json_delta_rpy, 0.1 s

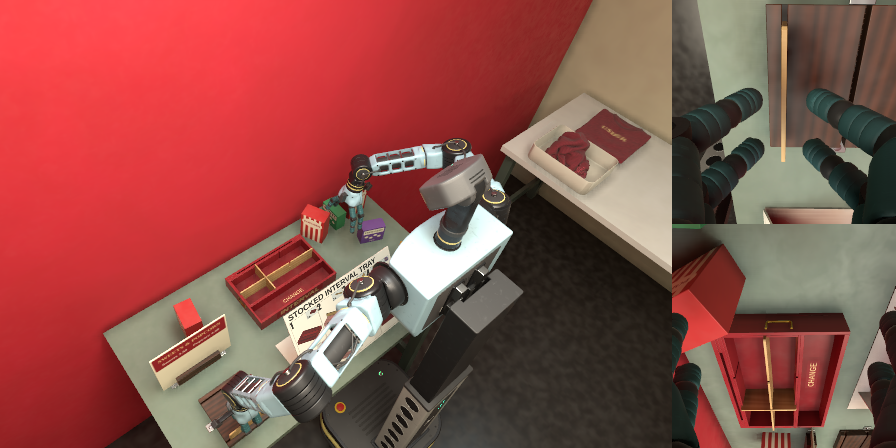R 487 -95 197, 0 22 -98, -100 0 0, 112, tips 19 -66 131, 19 66 131, -19 66 131, -19 -66 131. L 151 553 104, -1 0 -100, 100 0 -1, 25, tips 19 21 131, 19 -21 131, -19 -21 131, -19 21 131. Base. Camera -266 738 1548, 43 -45 -78, -64 -76 9

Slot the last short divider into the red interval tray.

{"left": {"position": {"x": 0.0, "y": -0.1, "z": -11.7}, "grip": 0.15}}
